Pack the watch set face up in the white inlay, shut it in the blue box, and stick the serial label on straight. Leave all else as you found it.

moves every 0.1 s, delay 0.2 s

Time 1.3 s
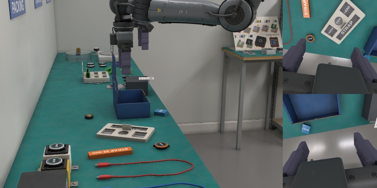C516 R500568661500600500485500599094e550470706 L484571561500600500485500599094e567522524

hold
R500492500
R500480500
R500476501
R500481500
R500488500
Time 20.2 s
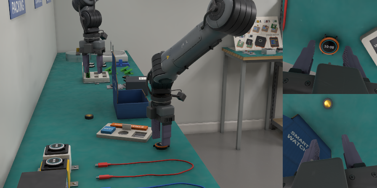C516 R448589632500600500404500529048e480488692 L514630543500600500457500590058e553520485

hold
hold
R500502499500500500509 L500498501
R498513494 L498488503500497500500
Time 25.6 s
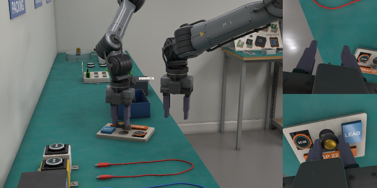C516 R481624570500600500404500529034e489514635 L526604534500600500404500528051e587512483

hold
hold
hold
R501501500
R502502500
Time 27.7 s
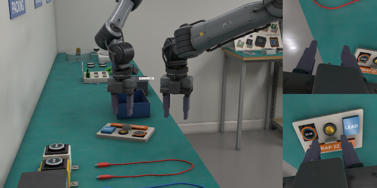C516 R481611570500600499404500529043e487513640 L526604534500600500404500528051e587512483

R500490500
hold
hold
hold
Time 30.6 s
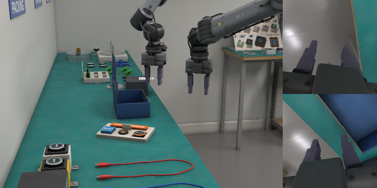C516 R512604644500600500406500534043e519512715 L554604606500600500406500533051e611512551

hold
hold
hold
hold
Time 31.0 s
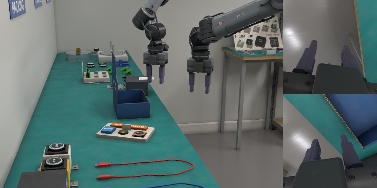C516 R513604647500600500406500535043e521512718 L555604609500600500406500534051e612512554

hold
R493488505498497501489 L488502495500507500478
R485475510497493502500 L475504489500515500500
R477467515496491503500 L465505486500520500500
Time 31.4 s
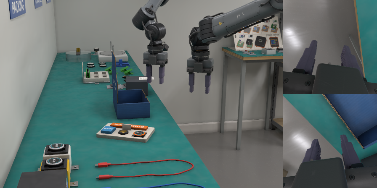C516 R513604647500600500406500535043e521512718 L555604609500600500406500534051e612512554

R475464516494490503500 L463506484500523500500e468510501
R471469520494489503500 L462506483500524500500e463507497
R465476523495488504500 L460506482500524500500e462505496
R463486525495489505500 L460506482500524500500e462503496
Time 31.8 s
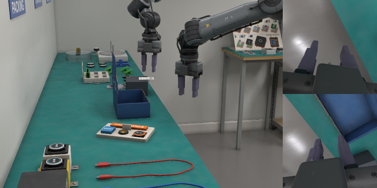C516 R504590653496600493403498522032e516507730 L541606603500600500419500559040e602516555

R461495527495489505500 L461506483500524500500e462500496
R460499528495489504500 L462507483500524500500
R459499528495490504500 L461506482500524500500
R460500528495490505500 L461506483500523500500
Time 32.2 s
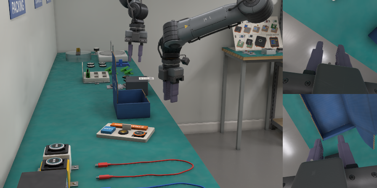C516 R488583664491598484400492505032e513499745 L523609595500600500447500585029e585518553

R462500527495490505500 L461506483500523500500
R470499521496492504500 L461506483500524500500
R480499513497495503500 L461506482500524500500
R492500506 L461506482500524500500
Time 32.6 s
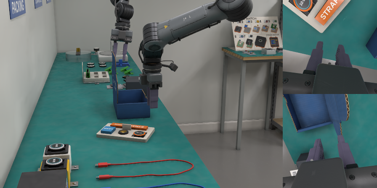C516 R470583676488596475402485490032e513493755 L506612587500600500481500598029e569516553

R498500502500499500500 L463506484500523501500
L471504488500518501500
L482502491500512500500
L492501496
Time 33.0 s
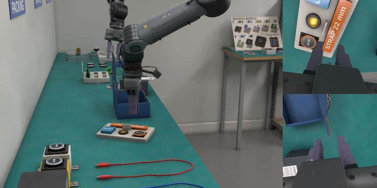C516 R465583680487595472403483486032e513491757 L490615580500600500514500599029e552512556

hold
hold
hold
L500500500
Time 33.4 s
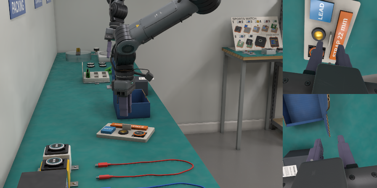C516 R465583680487595472403483485032e513491757 L483615577500600500528500596029e547510557

hold
R499500500
hold
hold
hold
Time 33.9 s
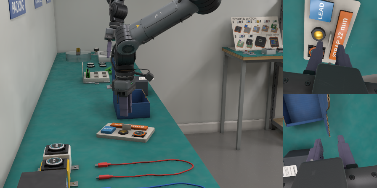C516 R465583680487595472403483485032e513491757 L484615577500600500528500596029e547510557

L500511500500501500493
L500522500
L500525501
L500523500
L500516500
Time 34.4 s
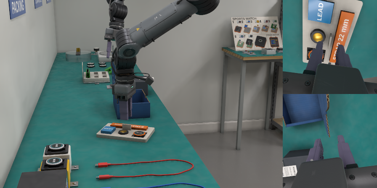C516 R465583680487595472403483485032e513491757 L484620577500600500529499596029e546511560

L500509500
L500504499
L500501500
hold
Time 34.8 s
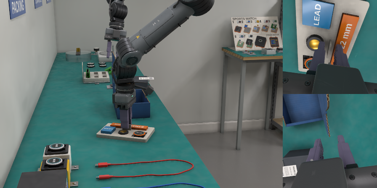C516 R465583680487595472403483485032e513491757 L484628577500600500529499596022e543512566

L500500500500500500478
hold
hold
hold
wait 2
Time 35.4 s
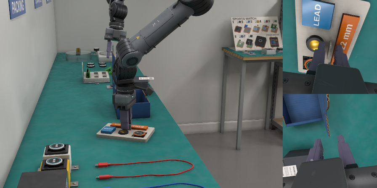C516 R465583680487595472403483485032e513491757 L484628577500600500529500596022e543512566

L501498500
L504488500500501500500
L510478500500503500500
L525474500500507500500
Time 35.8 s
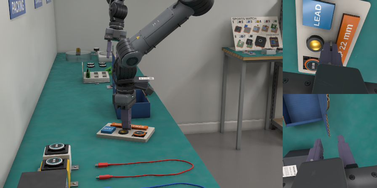C516 R465583680487595472403483485032e513491757 L484628577500600500529500596003e543512566

L540476501500510500500e536494462
L547478502500512500500
L547478503500513500500
R500500500 L545478507500513500500
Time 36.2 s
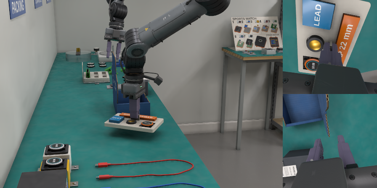C516 R465583680487595472403483485032e513491757 L494617578500600500538500592003e555511552

L542479513500514499500
L534480525500515499500
L523482538501514500500
L514485546501513500500
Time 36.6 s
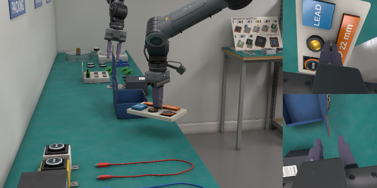C516 R465583679487595472403483485032e513491757 L515608581500600500556500583003e569505539

L509487549500513500500
L506488550500513500500
L507488550500512499500
L506487550500512500500e479515530
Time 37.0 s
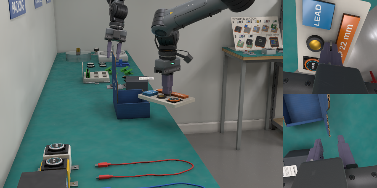C516 R465583680487595472403483485032e513492757 L522601597500600500571500571003e569509543

L504488550500513500500e468508529
L496493548500514500500e456501531
L485499544500515500500e451495533
L471506533500515500500e458494531
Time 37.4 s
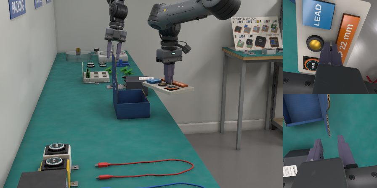C516 R465583680487595472403483485032e513492757 L525595622500600500585500553003e559515556

L460513523500514500500e468494529
L455517517500512500500
L454517516500512500500
L454516514500511500500
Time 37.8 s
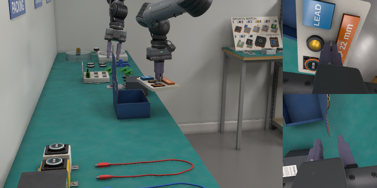C516 R465583680487595472403483485032e513492757 L514598638500600500594500533003e540513570

L457515511500509501500
L468511505500506501500
L481507500
L491503498
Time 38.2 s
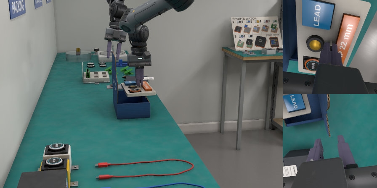C516 R465583680487595472403483485032e513492757 L493606644500600500599500517003e530509584

hold
hold
hold
hold
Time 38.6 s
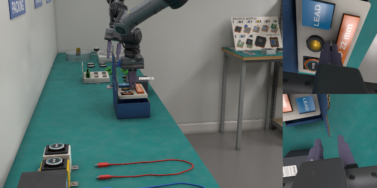C516 R465583680487595472403483485032e513492757 L488608644500600500599500514003e527508588

hold
L499504500
L498509501
L499518501
L499525501
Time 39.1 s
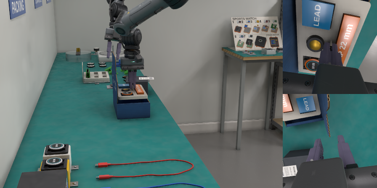C516 R465583680487595472403483485032e513492757 L488609644500600500599500515003e528508588

L499529500
L498528500
L499523500
L499516500
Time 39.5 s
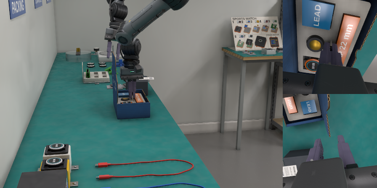C516 R465583680487595472403483485032e513492757 L487620644500600500599500515003e528509595

L499510499
L499506500500499500514
hold
hold
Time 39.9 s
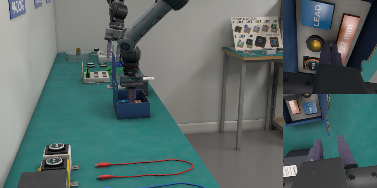C516 R465583680487595472403483485032e513492757 L487627644500600500599500515003e529510603

hold
hold
hold
L501498500
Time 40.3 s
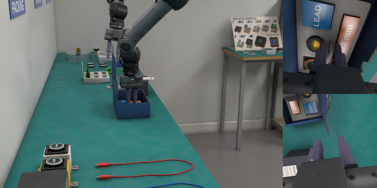C516 R465583680487595472403483485032e513492757 L487627644500600500599500515017e530510604

L502487500
L503475499
L505465496501500501500
L508460492502501501515
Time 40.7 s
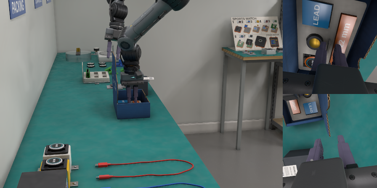C516 R465583680487595472403483485032e513492757 L488623644500600500599500515017e529510601

L511460481504501502500
L512461472506501504500
L514462467507501504500
L514463467507501504500
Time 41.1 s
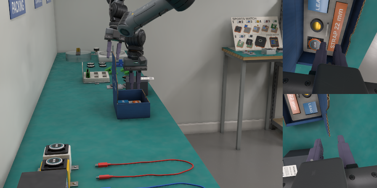C516 R465583680487595472403483485032e513492757 L491606638496600504599503515019e531509580

L511464466508500504500
L505466464508500505500
L489475462508501505500
L474486463508502505500
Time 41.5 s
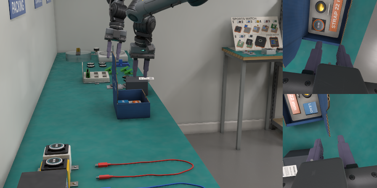C516 R465583680487595472403483485032e513492757 L496591625490599514599508514032e541504554

L463494465508501505500
L461499468507501505500
L469500476506501504500
L480500485504500503500
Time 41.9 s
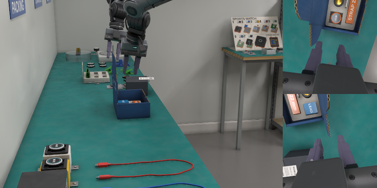C516 R465583680487595472403483485032e513492757 L484584607482595527598515514032e548495539

L490501492
hold
hold
hold
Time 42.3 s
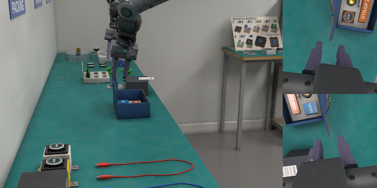C516 R465583680487595472403483485032e513492757 L476584601479592532597518514032e548494538

R498514497 L498513505
R497528494 L496526509
R501532493 L499530512
R504528493 L501527510
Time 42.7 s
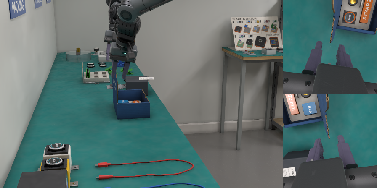C516 R464587679487595472403483485032e513492756 L476588603479592531597518514032e547495539

R506519495 L504518507
R507510498500500500468 L506510504500500500468
R504503500 L505504502
R502501501 L502501501
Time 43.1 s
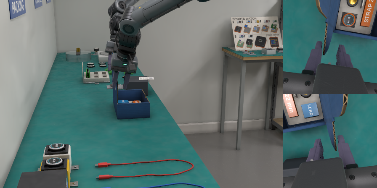C516 R466598676488595472403483485032e514498750 L476598606479592531597517514032e546500545

hold
hold
hold
R500500500500502500500e499498501 L500502501500498500500
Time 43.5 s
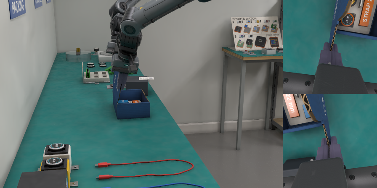C516 R467598676488595472403483485006e515498750 L478598607479592532597517514002e547500545

R503501500499509499500 L503503501501491500500
R507501500497517498500 L506503502503483499500
R510502499496525498500 L509504504504474500500e520507495
R512502498495531499500 L511504506505468500500
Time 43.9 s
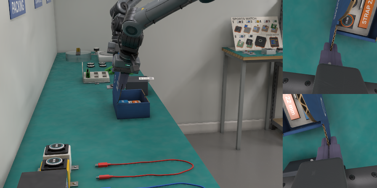C516 R467598676486595472401484495005e515498751 L478598607477592531596516524002e548501545

R513502496495534500500 L512504508505466500500
R513503493494535499500 L511504509505465500500
R511502491494536499500 L510504511506464500500
R510502489494536500500e519516494 L508504512506464500500
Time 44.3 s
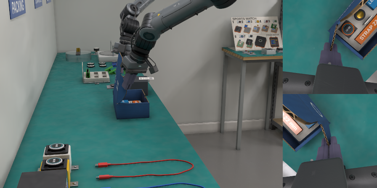C516 R473599676474593475410487542005e524504756 L483599609462590523573514567002e558505543

R509502488493535501500e518516492 L507504514506465501500
R509502487493535501500e519517489 L506504514506465502500
R509503487493534503500e517516488 L505505515506467504500
R508504488493530506500e511511488 L505506514506470506500
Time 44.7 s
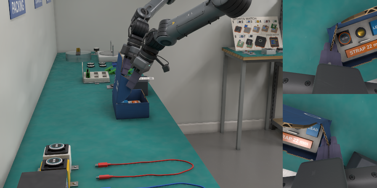C516 R477600672463591484446493584005e533511754 L486600614451587507527507596002e568513549

R509506491493523510500e502504492 L506508512505477510500
R510509494493516514500 L508510510503485513500
R509511498495508516500 L509512506501493515500e496508519
R509512501497502517500 L509513503499498515500e498508519
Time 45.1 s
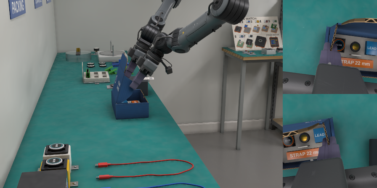C516 R481602668448585492485500599002e538516749 L489602620439579491486500599002e569519559

R507511502498500516500 L508512502498500514500
R505509501499500513512 L507510501498500511500
R503505501499500507500 L504506501499500506500
hold
